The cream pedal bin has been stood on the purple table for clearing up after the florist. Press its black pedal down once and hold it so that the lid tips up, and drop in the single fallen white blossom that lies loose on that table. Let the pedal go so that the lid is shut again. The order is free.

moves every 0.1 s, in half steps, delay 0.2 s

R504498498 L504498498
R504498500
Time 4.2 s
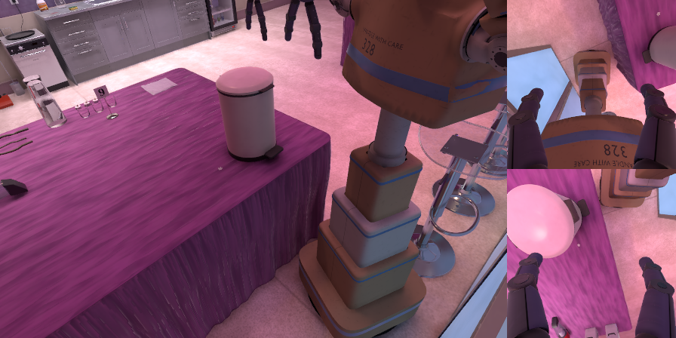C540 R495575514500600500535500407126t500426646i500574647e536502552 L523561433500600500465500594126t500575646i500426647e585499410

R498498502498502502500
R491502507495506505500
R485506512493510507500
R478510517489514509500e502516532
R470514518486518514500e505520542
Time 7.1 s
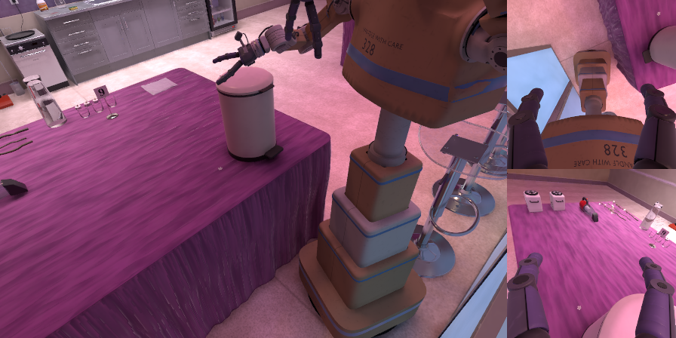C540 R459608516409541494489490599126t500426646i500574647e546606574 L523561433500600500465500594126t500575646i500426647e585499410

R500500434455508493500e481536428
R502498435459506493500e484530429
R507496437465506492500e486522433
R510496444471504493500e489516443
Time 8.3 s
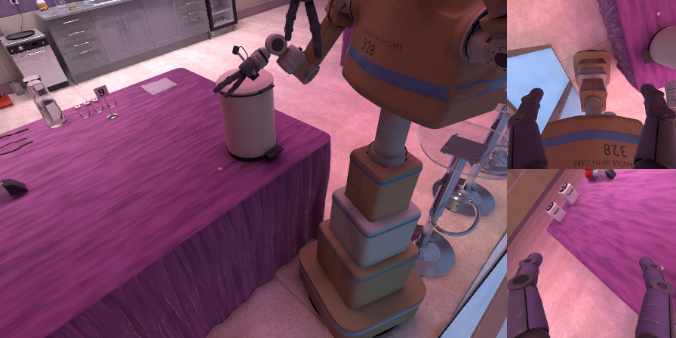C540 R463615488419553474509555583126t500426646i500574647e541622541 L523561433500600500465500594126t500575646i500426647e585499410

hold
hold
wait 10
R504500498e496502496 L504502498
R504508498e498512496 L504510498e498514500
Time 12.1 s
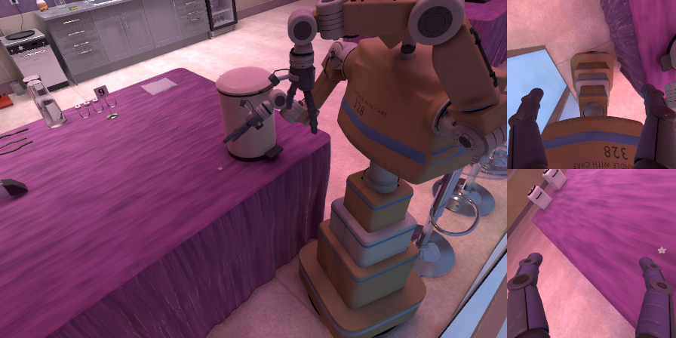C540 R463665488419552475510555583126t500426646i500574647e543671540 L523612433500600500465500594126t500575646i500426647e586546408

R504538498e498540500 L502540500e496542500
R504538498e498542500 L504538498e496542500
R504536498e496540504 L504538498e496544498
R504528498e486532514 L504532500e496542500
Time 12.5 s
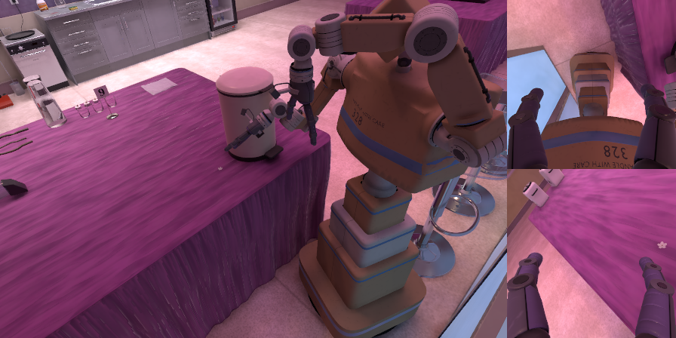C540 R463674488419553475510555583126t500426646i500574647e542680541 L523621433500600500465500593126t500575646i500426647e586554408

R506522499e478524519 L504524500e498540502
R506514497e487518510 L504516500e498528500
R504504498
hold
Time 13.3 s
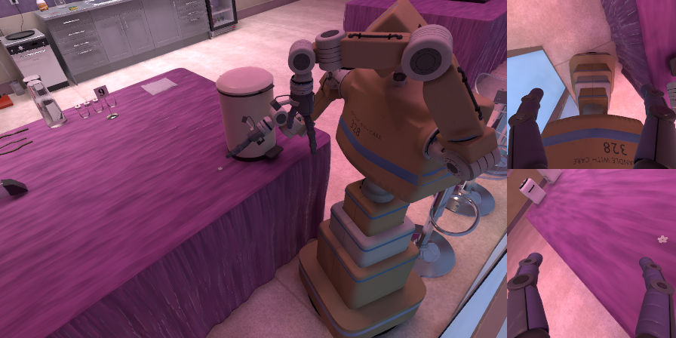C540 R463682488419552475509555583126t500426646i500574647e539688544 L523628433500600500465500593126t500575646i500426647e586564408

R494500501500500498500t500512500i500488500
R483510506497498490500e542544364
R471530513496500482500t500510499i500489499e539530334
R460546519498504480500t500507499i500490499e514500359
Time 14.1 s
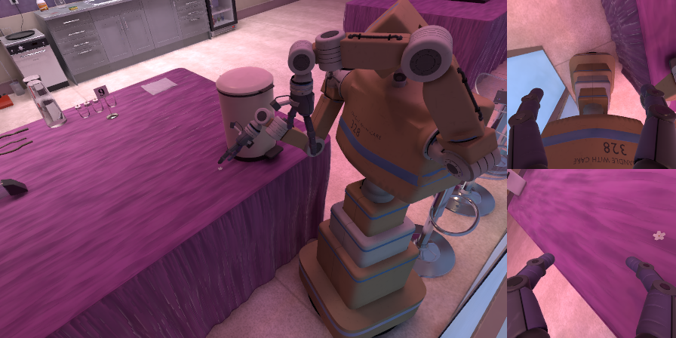C540 R452692493428565476521554581094t500443646i500553647e544692512 L523628433500600500465500594126t500575646i500426647e586564408

R460534519507524487500t500508500i500487487
R464530516507524487500t500508499i500488486
R466528516507522487500t500508496i500489491
R470526518507520487500t500508492i500490496
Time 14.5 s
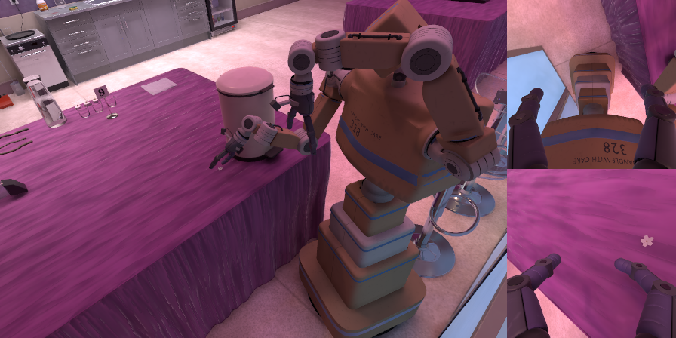C540 R444701497432572488538549579071t500450646i500538640e537688510 L523628433500600500465500594126t500575646i500426647e586564408

R472524517506520485500t500509489
R476520517506518483500t500512488i500495499
R480518518506516481500t500510492
R486514522506514479500t500507496
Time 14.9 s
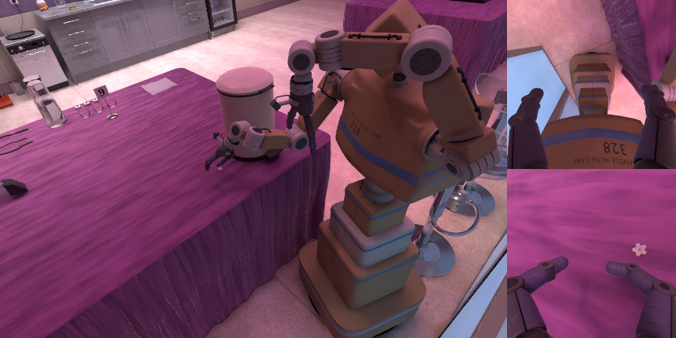C540 R436709502441580504557539573044t500464636i500525631e528682509 L523628433500600500465500594126t500575646i500426647e586564408

R495510523505510477500t500505499
R503508522505508477500t500505500
R509504523505508477500
R513500525505508475500
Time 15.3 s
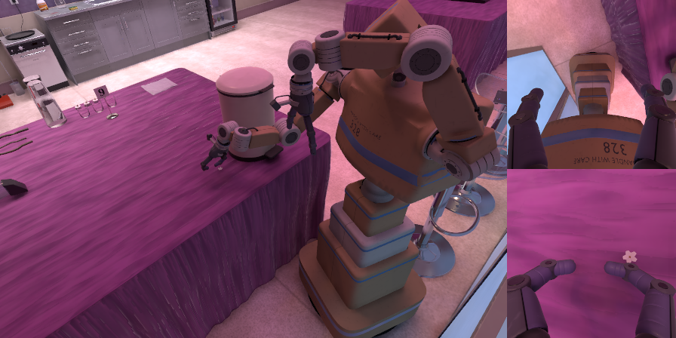C540 R433713507455589512569525568033t500474630i500523630e519672508 L523628433500600500465500594126t500575646i500426647e586564408

R519496528503508475500
R526494529503508475500
R527494527503506477500
R527492523502506484500
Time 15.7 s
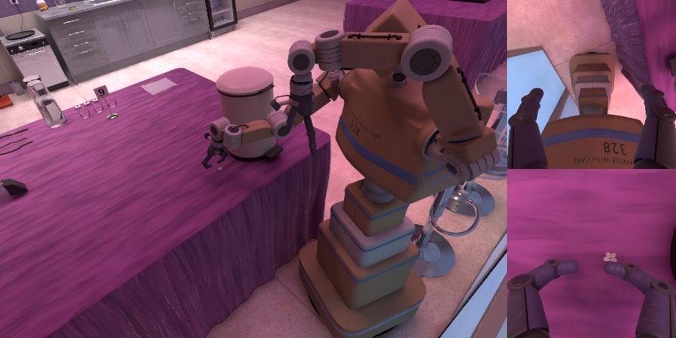C540 R436714513473595517576510564030t500477630i500523630e512663509 L523628433500600500465500594126t500575646i500426647e586564408

R520496514501504490500
R511502505
R506504499
R504504500
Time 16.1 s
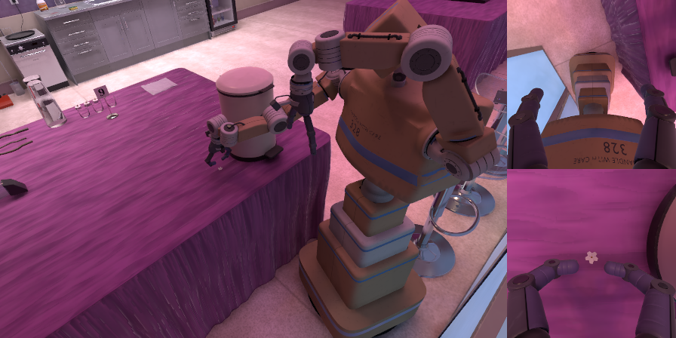C540 R440714518485597520579500561030t500477630i500523630e509659510 L523628433500600500465500594126t500575646i500426647e586564408

R504504500
R504504500
R506504499
R506506499
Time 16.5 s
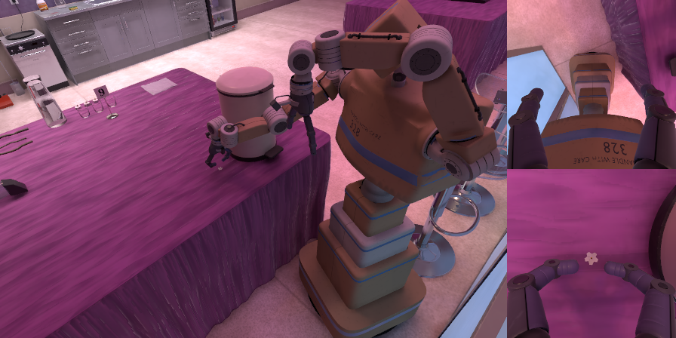C540 R440716517485597520579500561030t500477630i500523630e509659510 L523628433500600500465500594126t500575646i500426647e586564408

R504504500
R504504500
R504502500
hold
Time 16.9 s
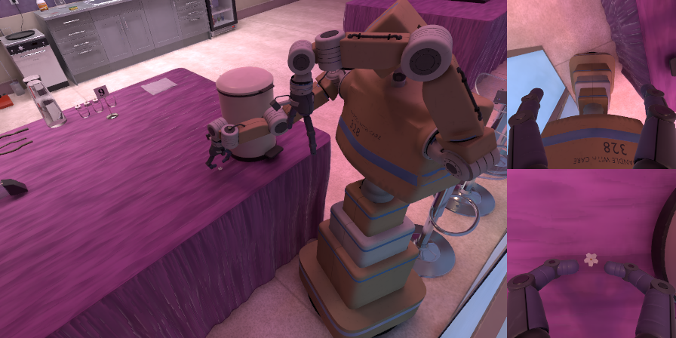C540 R440718517485597520579500561030t500477630i500523630e510660510 L523628433500600500465500594126t500575646i500426647e586564408

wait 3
R506494499
R508492499
R508492499
hold
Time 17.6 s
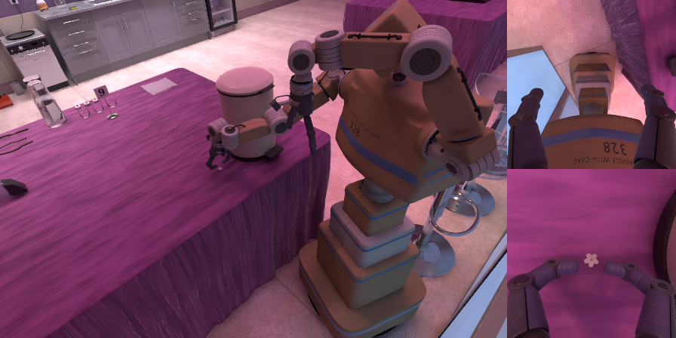C540 R440718517485597519579500561030t500477630i500523630e510660510 L523628433500600500465500594126t500575646i500426647e586564408

hold
hold
R504498502
R502504502
R502506500
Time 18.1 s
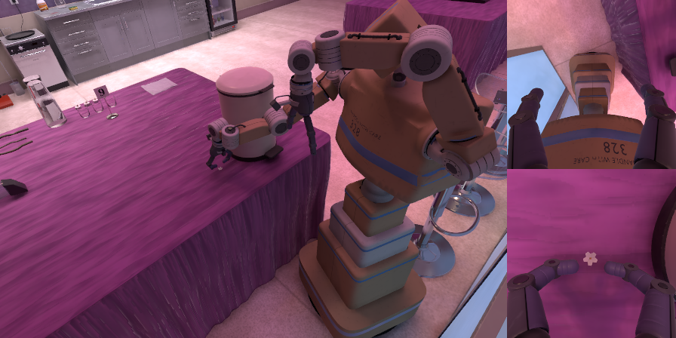C540 R441718517485597520579500561030t500477630i500523630e510660510 L523628433500600500465500594126t500575646i500426647e586564408

R502506500
R504506502
R504506502
R502506502
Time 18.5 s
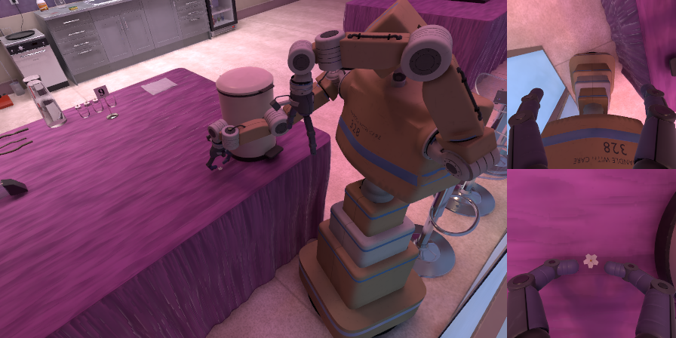C540 R440720518485597520579500561030t500477630i500523630e510661510 L523628433500600500465500594126t500575646i500426647e586564408

R502506500
R502506500
R504506500
R506504499
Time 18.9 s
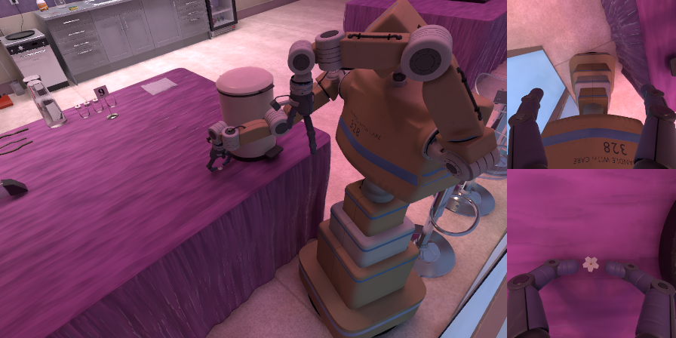C540 R440722518485597520579500561030t500477630i500523630e510661510 L523628433500600500465500594126t500575646i500426647e586564408

R504502502
R504502502
R504502500
R504502500
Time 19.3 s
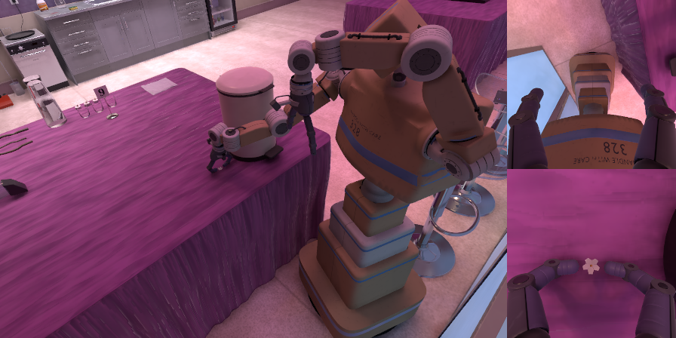C540 R440724518485597520579500561030t500477630i500523630e511662509 L523628433500600500465500594126t500575646i500426647e586564408

R504494500t500500499i500497499
Rt500503499i500493498
Rt500506498i500489496
Rt500506498
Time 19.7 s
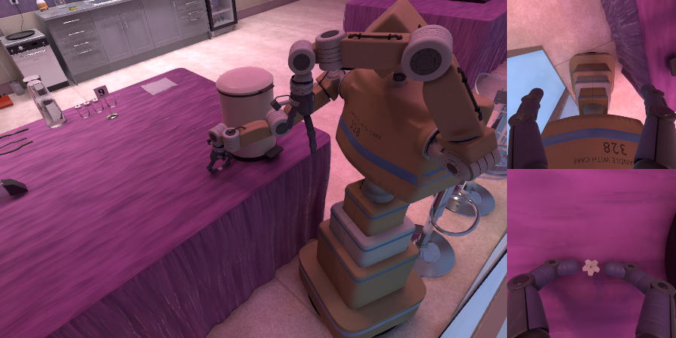C540 R440725518485597519579500561029t500477630i500522630e511662509 L523628433500600500465500594126t500575646i500426647e586564408

hold
R506496499i500498500
Rt500493503i500511505
Rt500502503i500500505
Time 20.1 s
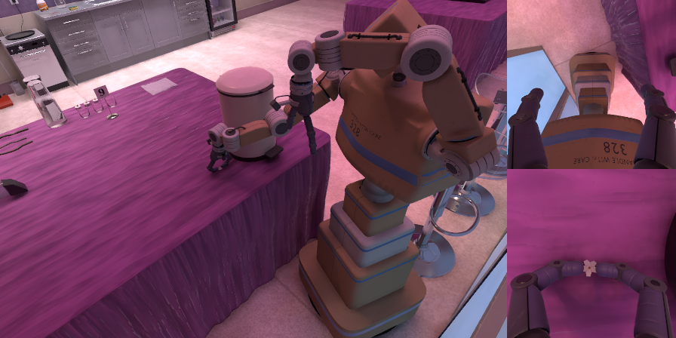C540 R440725518485597520579500561013t500483627i500512626e511662509 L523628433500600500465500594126t500575646i500426647e586564408

Rt500504502i500499503
R504496500t500507501
Rt500505500i500495500
R504498500t500501499i500497498
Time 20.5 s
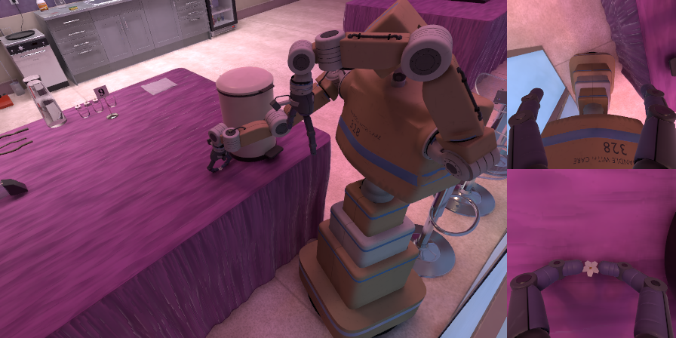C540 R440725518485597520579500561014t500484630i500515631e511662509 L523628433500600500465500594126t500575646i500426647e586564408

Rt500501498i500495497
hold
Rt500501500i500498500
hold
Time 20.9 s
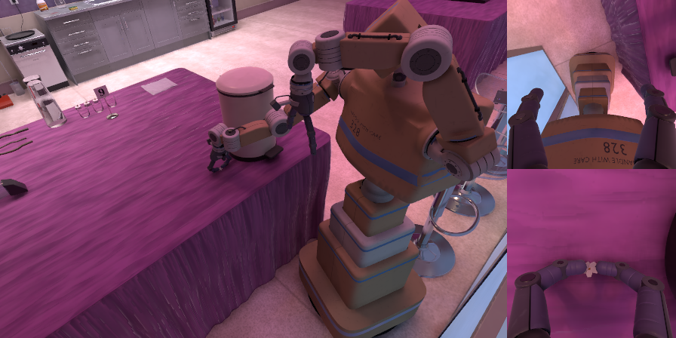C540 R440725518485597520579500561009t500486629i500512630e511662509 L523628433500600500465500594126t500575646i500426647e586564408

Rt500501500
R504498500t500502500i500498500
hold
Ri500497499
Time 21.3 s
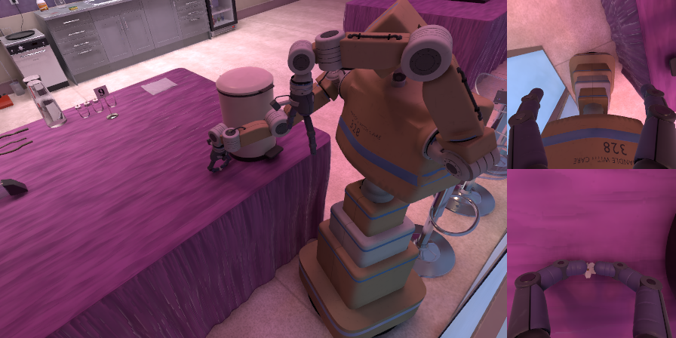C540 R440725518485597520579500561007t500487629i500511630e511662509 L523628433500600500465500594126t500575646i500426647e586564408

Rt500502500
hold
hold
R504492500i500496498
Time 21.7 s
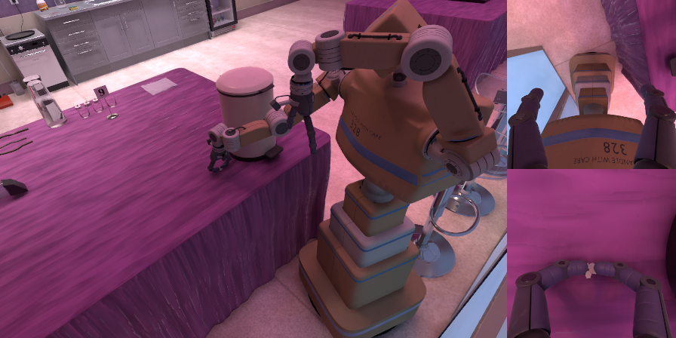C540 R440725518485597519579500561007t500488629i500511630e511662509 L523628433500600500465500594126t500575646i500426647e586564408

R506486499
R506480501
R504478502t500502499i500498499
R504474500i500499500
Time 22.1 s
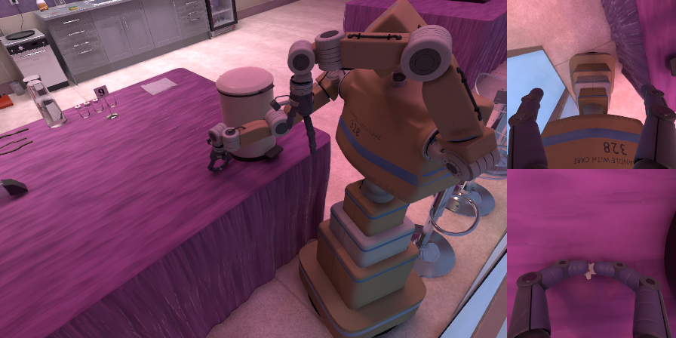C540 R440724518485597519579500561004t500489629i500509629e511661509 L523628433500600500465500594126t500575646i500426647e586564408

R504470500
R504472500t500503501i500498502
hold
R504492500t500503501i500497502
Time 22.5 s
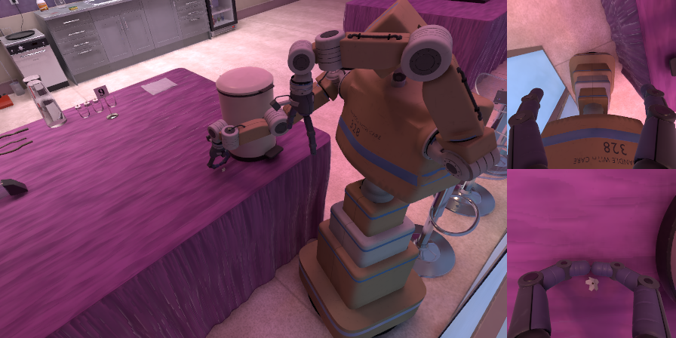C540 R440719518484597519579500561000t500490628i500507628e510660510 L523628433500600500465500594126t500575646i500426647e586564408

Rt500499500i500499500
Rt500502499i500497498
Ri500497498
hold
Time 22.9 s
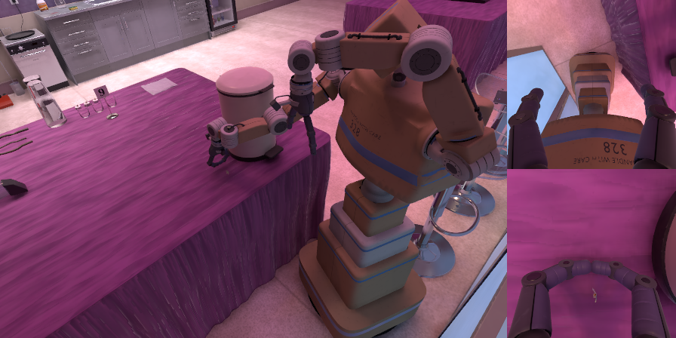C540 R440718518485597520579500561000t500492630i500506631e509659510 L523628433500600500465500594126t500575646i500426647e586564408

hold
hold
hold
hold
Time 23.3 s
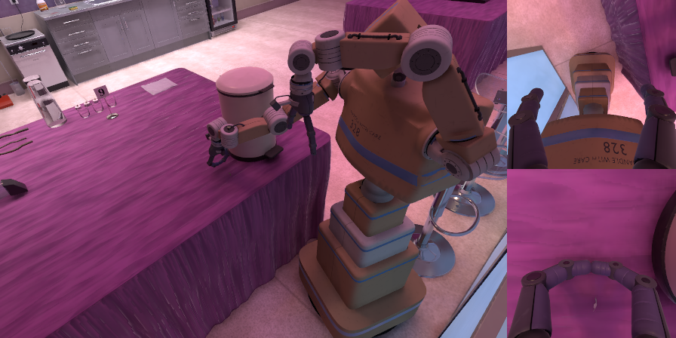C540 R440718518485597520579500561000t500492630i500506630e509659510 L523628433500600500465500594126t500575646i500426647e586564408

hold
hold
hold
hold
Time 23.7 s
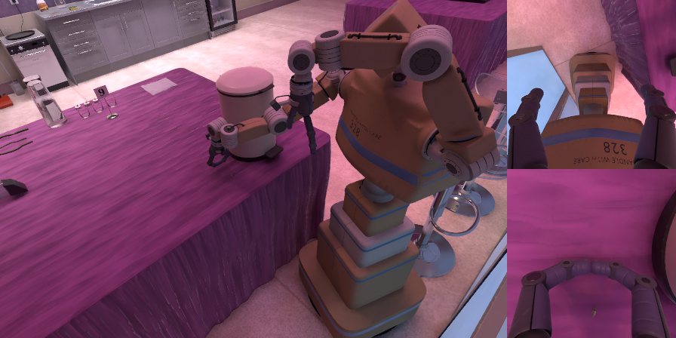C540 R440718518485597520579500561000t500492630i500506630e509659510 L523628433500600500465500594126t500575646i500426647e586564408

hold
hold
Rt500501499
hold
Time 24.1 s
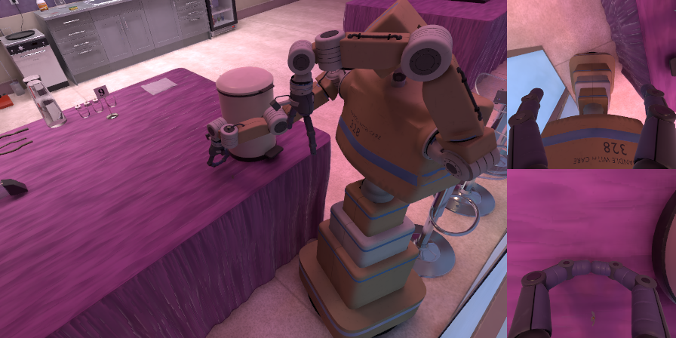C540 R440718518485597520579500561000t500492630i500506630e509659510 L523628433500600500465500594126t500575646i500426647e586564408

hold
hold
hold
hold
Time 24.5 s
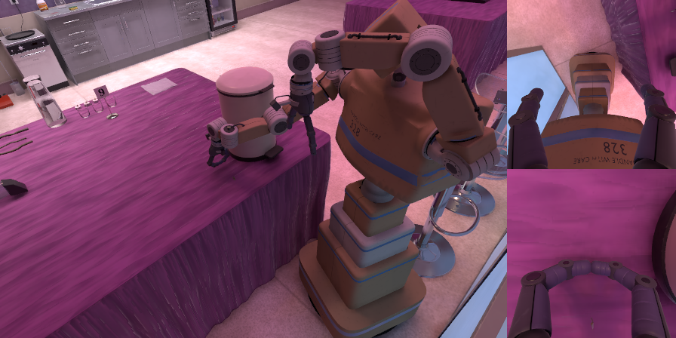C540 R440718518485597520579500561000t500492630i500506630e509659510 L523628433500600500465500594126t500575646i500426647e586564408

hold
hold
Ri500498499
hold
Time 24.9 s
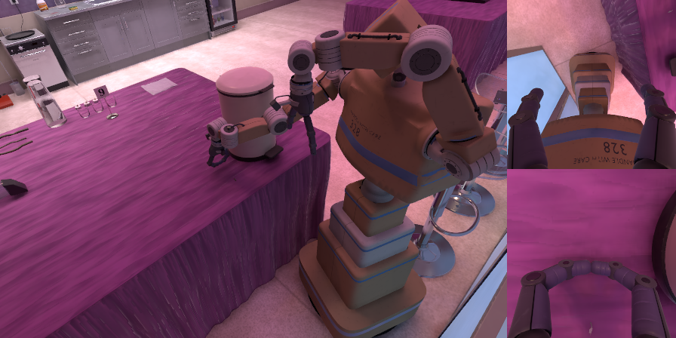C540 R440718518485597520579500561000t500492630i500506630e509659510 L523628433500600500465500594126t500575646i500426647e586564408

hold
hold
hold
hold
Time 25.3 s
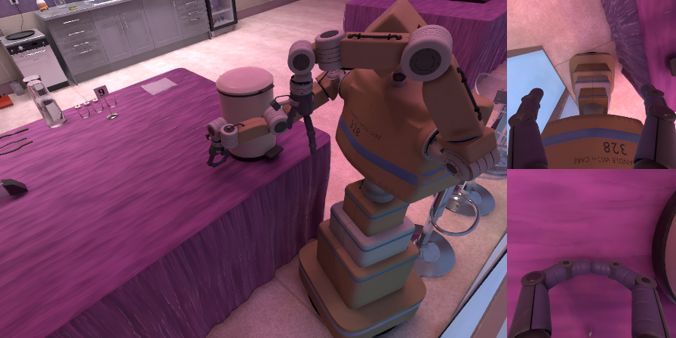C540 R440718518485597520579500561000t500492630i500506630e509659510 L523628433500600500465500594126t500575646i500426647e586564408

hold
hold
hold
hold
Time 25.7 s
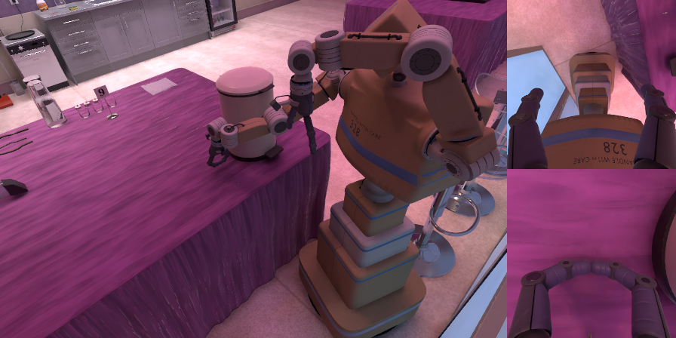C540 R440718518485597520579500561000t500492630i500506630e509659510 L523628433500600500465500594126t500575646i500426647e586564408

hold
hold
hold
hold
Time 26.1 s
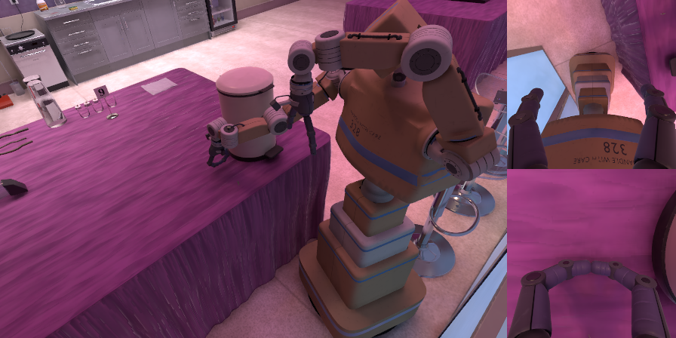C540 R440718518485597520579500561000t500492630i500506630e509659510 L523628433500600500465500594126t500575646i500426647e586564408

hold
hold
hold
hold
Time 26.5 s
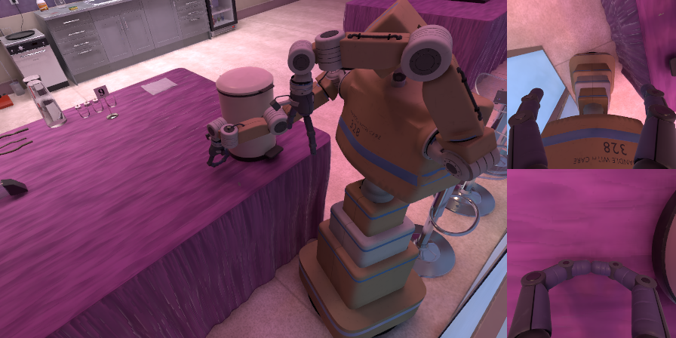C540 R440718518485597520579500561000t500492630i500506630e509659510 L523628433500600500465500594126t500575646i500426647e586564408

hold
hold
hold
hold
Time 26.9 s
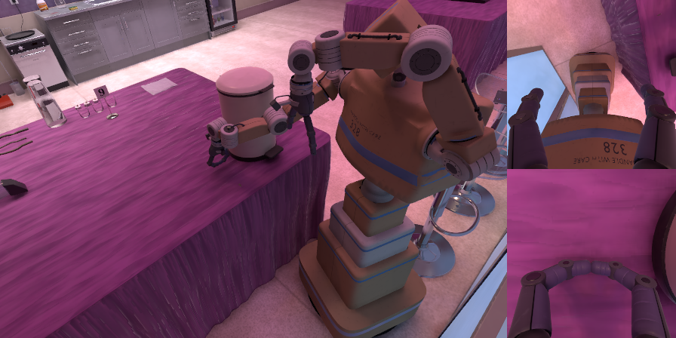C540 R440718518485597520579500561000t500492630i500506630e509659510 L523628433500600500465500594126t500575646i500426647e586564408

hold
hold
hold
hold
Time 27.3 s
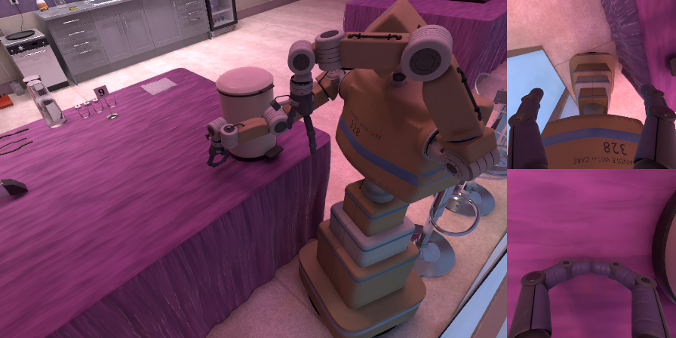C540 R440718518485597520579500561000t500492630i500506630e509659510 L523628433500600500465500594126t500575646i500426647e586564408

hold
hold
hold
hold
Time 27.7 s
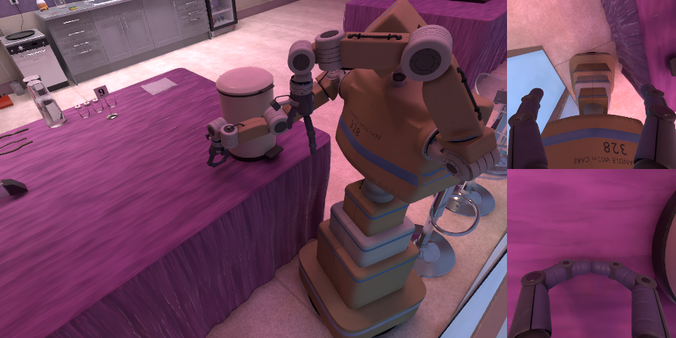C540 R440718518485597520579500561000t500492630i500506630e509659510 L523628433500600500465500594126t500575646i500426647e586564408

hold
hold
hold
Re503506506
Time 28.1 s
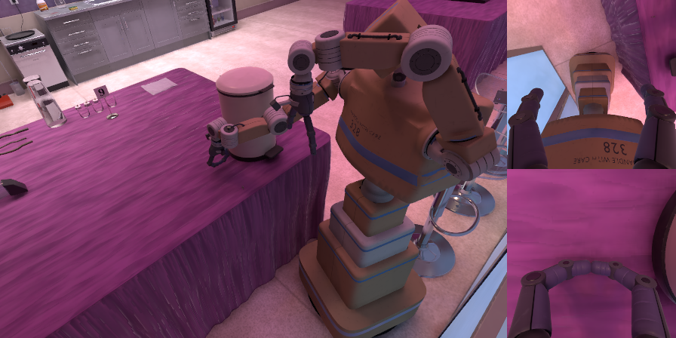C540 R440718518485597520579500561000t500492630i500506630e509659510 L523628433500600500465500594126t500575646i500426647e586564408

Re506518517
Re509524523
Re509524525
R507494495498500500500t500501499i500499499e509520521
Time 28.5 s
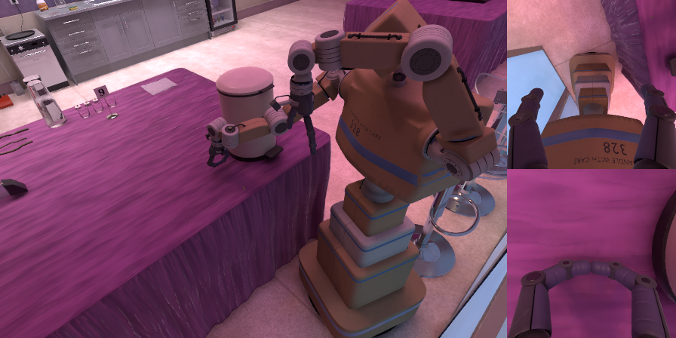C540 R440718518485597520579500561000t500492630i500506630e510661512 L523628433500600500465500594126t500575646i500426647e586564408

R518490478494502499500t500496500i500504500e507512507
R530486460491502495500t500488500i500513500e504506498
R544484443489504491500t500485502i500517501
R556486431487504489500t500488502
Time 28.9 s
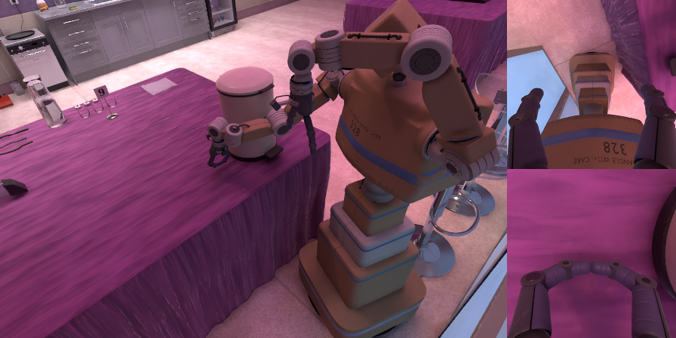C540 R441717516485597518579501561000t500491630i500507630e512666516 L523628433500600500465500594126t500575646i500426647e586564408

R564490426487504489500t500494500
R564494426487504489500t500499499e517520492
R555496433489504491500e529534489
R549496440489504491500i500500499e542544477
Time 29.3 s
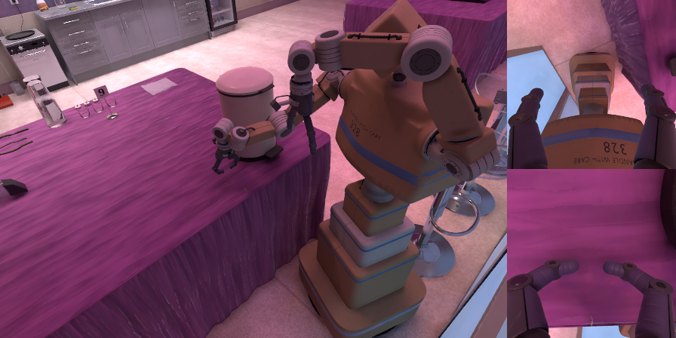C540 R452715501492599510581501559030t500476631i500522631e514669516 L523628433500600500465500594126t500575646i500426647e586564408

R543496451491504493500e546538460
R530498466494504497500e537524455
R518500480e522510465
R507500493498500500500
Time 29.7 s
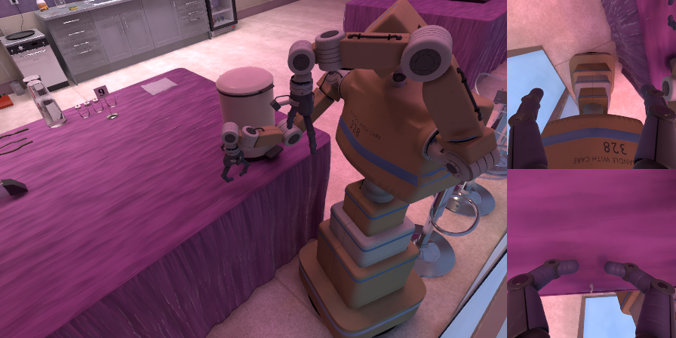C540 R462715489498600503582500557030t500477630i500523631e523678512 L523628433500600500465500594126t500575646i500426647e586564408

hold
hold
hold
hold
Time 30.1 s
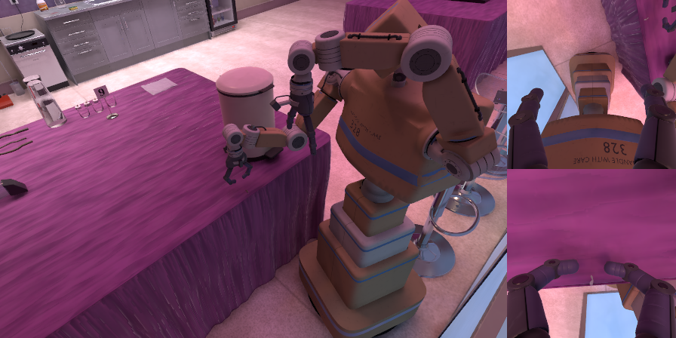C540 R465716486499600501583501555030t500477630i500523630e526680507 L523628433500600500465500594126t500575646i500426647e586564408

hold
hold
R502498498
hold
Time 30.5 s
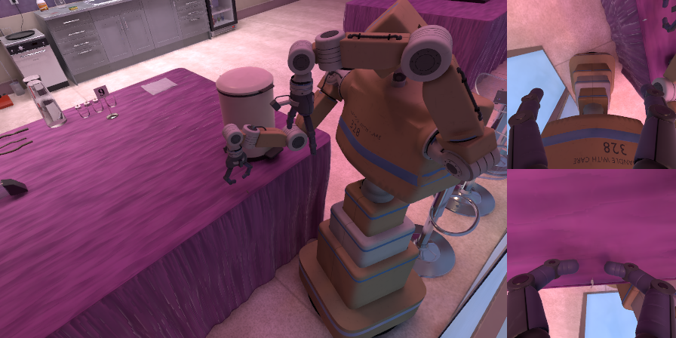C540 R465716486499600501583501556030t500477630i500523630e526680507 L523628433500600500465500594126t500575646i500426647e586564408

hold
R502496500
hold
hold
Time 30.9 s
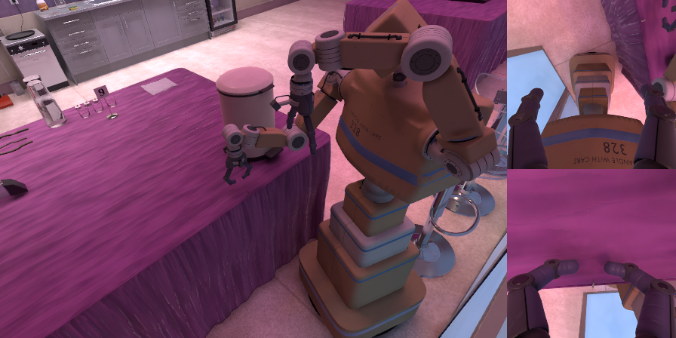C540 R465716485499600501583501556030t500477630i500523630e526679507 L523628433500600500465500594126t500575646i500426647e586564408

R509498495
R511498495
R508498497
hold
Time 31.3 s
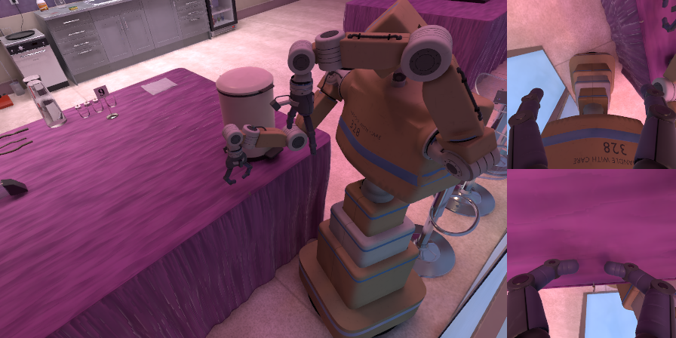C540 R465716485499600501583501556030t500477630i500523630e526680507 L523628433500600500465500594126t500575646i500426647e586564408

hold
hold
hold
hold
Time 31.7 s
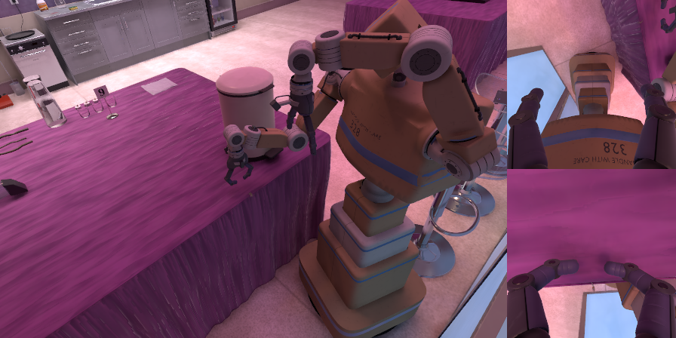C540 R466716485499600501583501556030t500477630i500523630e527680507 L523628433500600500465500594126t500575646i500426647e586564408

hold
hold
hold
hold
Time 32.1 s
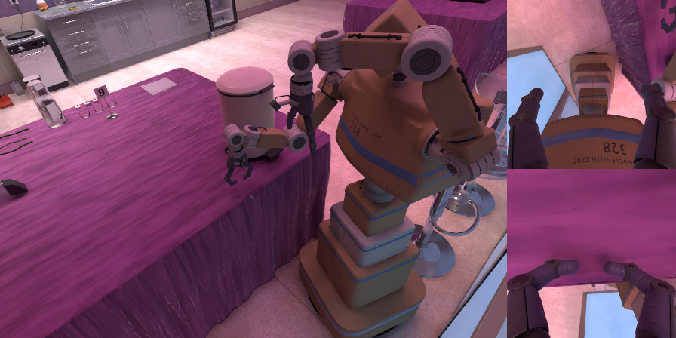C540 R466716485499600501583501556030t500477630i500523630e527680507 L523628433500600500465500594126t500575646i500426647e586564408

hold
hold
hold
hold
